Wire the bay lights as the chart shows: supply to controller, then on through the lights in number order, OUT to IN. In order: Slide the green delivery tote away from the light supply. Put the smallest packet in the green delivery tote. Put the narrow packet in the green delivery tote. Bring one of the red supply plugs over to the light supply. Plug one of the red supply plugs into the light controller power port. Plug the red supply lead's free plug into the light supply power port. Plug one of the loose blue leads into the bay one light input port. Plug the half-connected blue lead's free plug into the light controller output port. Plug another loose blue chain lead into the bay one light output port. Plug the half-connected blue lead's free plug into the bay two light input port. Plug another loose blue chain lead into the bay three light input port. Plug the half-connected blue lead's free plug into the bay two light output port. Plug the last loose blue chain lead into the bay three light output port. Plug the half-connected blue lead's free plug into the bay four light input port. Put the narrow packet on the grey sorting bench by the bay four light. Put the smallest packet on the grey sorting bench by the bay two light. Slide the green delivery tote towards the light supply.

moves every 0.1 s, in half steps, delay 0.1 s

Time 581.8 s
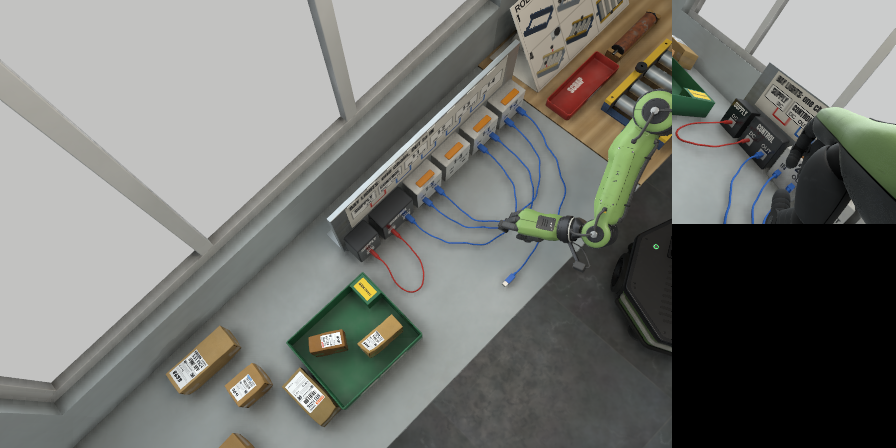C569 R553865363456588516416453526014t517526607i517568608m506544574r490540566e623795405

R499500502 B497499521
hold
R501502503
hold
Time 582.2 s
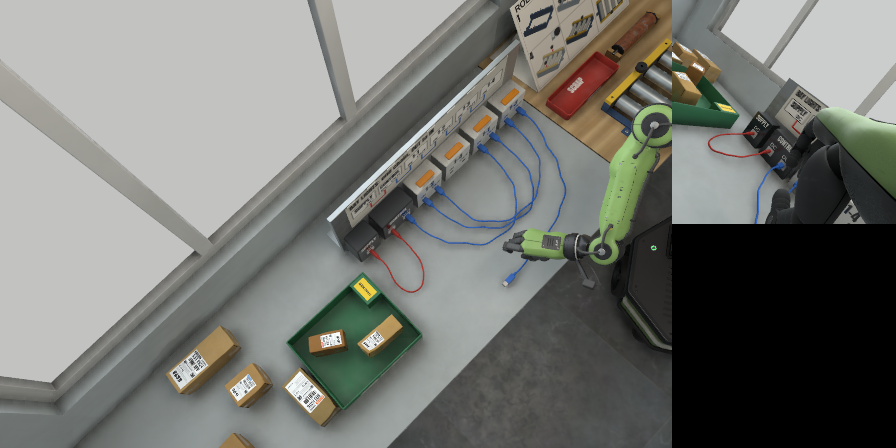C569 R553865355455588513415453522014t517526607i517568608m506544574r490540566e622795401

hold
hold
R502514501492504498500t500502499i500498499r500500499
R503530502484508495500t501504499i501496499m500500498r500500498
R508548502476512493500t500501500i500499500m499500500r500500499
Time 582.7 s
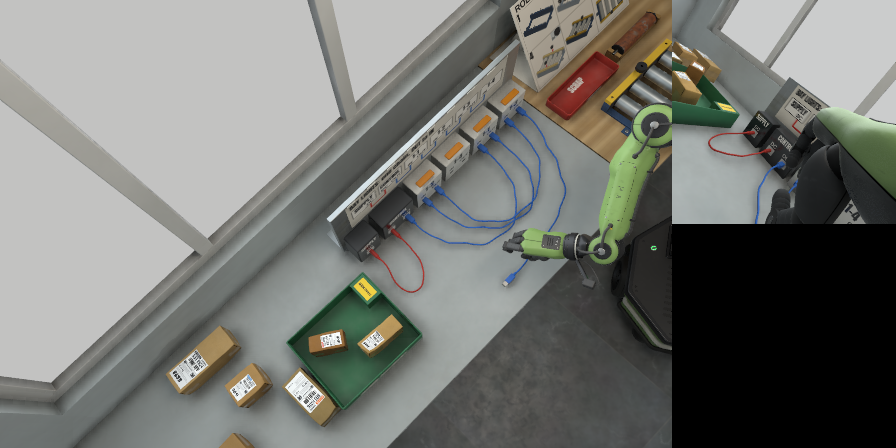C569 R554867356456589511414455525013t517527606i517567607m506544574r490540566e624797402

R508558502473514491500m500500501r500500501
R511566502468518490500
R512568500468518490500t500499500
R513568498468518490500
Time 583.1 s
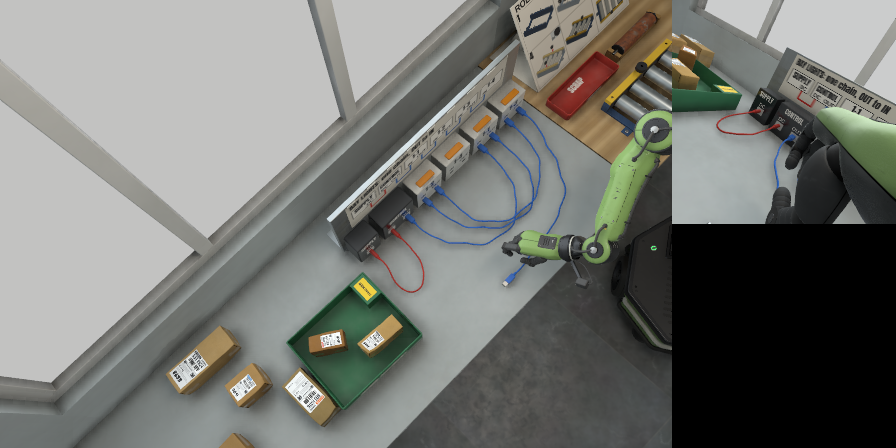C569 R556879355462593497416467543012t517528606i517567607m506544574r490540566e629808401

R514568497470518491500
R516566496473518491500
R515558495477516491500
R511544497482512494500
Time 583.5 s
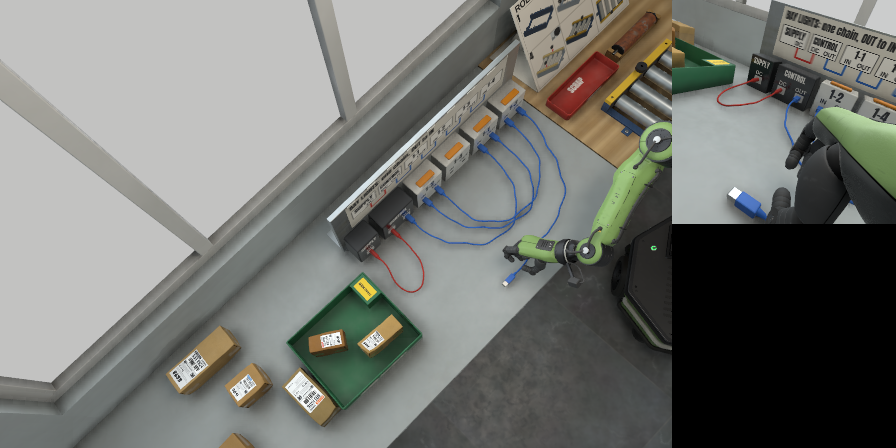C569 R559893354467593483421483558013t517527606i517567607m506544574r490540566e635817398

R508530498489508496500
R505516499494504499500
hold
hold
